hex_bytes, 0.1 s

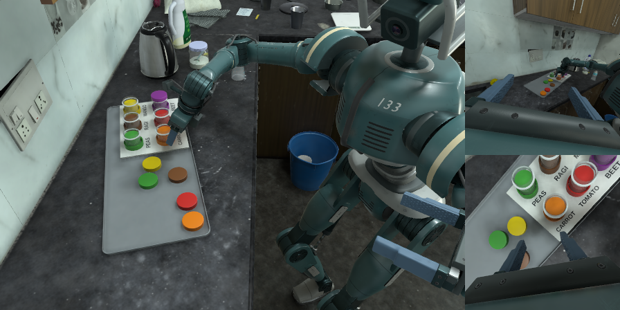R -173 699 874, -39 91 17, 39 -1 92, 69. L 224 412 318, -79 7 61, 61 16 78, 110. Base. Camera 1652, -1 67 74, 100 1 0

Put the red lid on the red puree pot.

74771B7BC8048027F3602800800800800800800000800800800
